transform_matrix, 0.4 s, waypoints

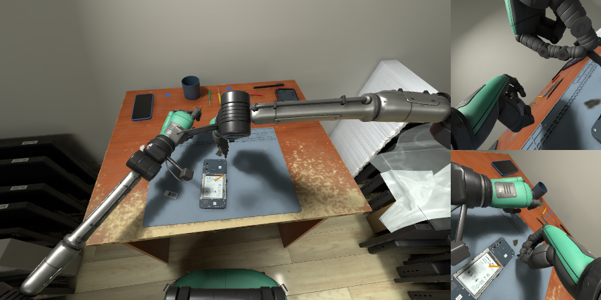R 465 7 844, -5 -10 -99, 96 28 -8, 0, tips 13 38 125, 21 48 122, 4 54 123, -9 33 67, -19 34 62. L 582 94 824, 73 -26 -63, -52 38 -76, 10, tips 17 -29 107, 18 -65 108, 6 -43 74, -10 -40 66, -21 -40 60. Base. Head 0 44. Camera 148 0 1258, 60 0 -80, 0 -100 0
right matrix: -0.283 0.958 -0.051 0.465 0.955 0.276 -0.104 0.007 -0.085 -0.078 -0.993 0.844; gripper: 0.000; thumb: 0.013 0.038 0.125; index: 0.021 0.048 0.122; middle: 0.004 0.054 0.123; ring: -0.009 0.033 0.067; little: -0.019 0.034 0.062
left matrix: -0.440 -0.524 0.730 0.582 -0.887 0.383 -0.259 0.094 -0.144 -0.761 -0.633 0.824; gripper: 0.010; thumb: 0.017 -0.029 0.107; index: 0.018 -0.065 0.108; middle: 0.006 -0.043 0.074; ring: -0.010 -0.040 0.066; little: -0.021 -0.040 0.060
base: 0.000 0.000 0.000
head: 0.003 0.766

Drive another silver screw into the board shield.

right matrix: -0.286 0.956 -0.057 0.465 0.955 0.280 -0.100 0.007 -0.080 -0.083 -0.993 0.846; thumb: 0.011 0.046 0.122; index: 0.020 0.047 0.122; middle: 0.005 0.049 0.120; little: -0.018 0.034 0.063
left thumb: 0.017 -0.028 0.107; ring: -0.010 -0.040 0.065
head: 0.004 0.766
